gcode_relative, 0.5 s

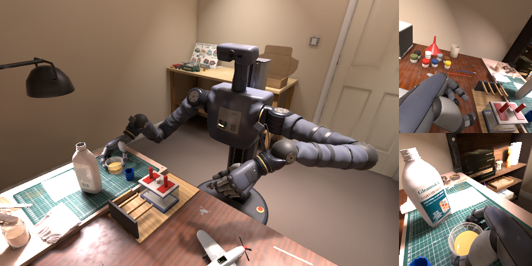R 603 -262 38, 50 50 -71, 71 -71 0, 59, tips 15 9 124, 21 82 125, 4 83 125, -12 80 122, -27 80 109. L 554 200 164, 14 -81 -58, -99 -17 -1, 14, tips 15 -26 124, 15 -67 126, 6 -44 74, -10 -40 66, -22 -39 59. Base. Camera 995 459 593, -72 -52 -47, -60 80 4

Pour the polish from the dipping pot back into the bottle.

T1 G91 G1 X0.2 Y0.0 Z6.5 A0.0 B0.0 C0.0 S42.3
T2 G91 G1 X0.0 Y0.0 Z0.0 A0.0 B0.0 C0.0 S13.9
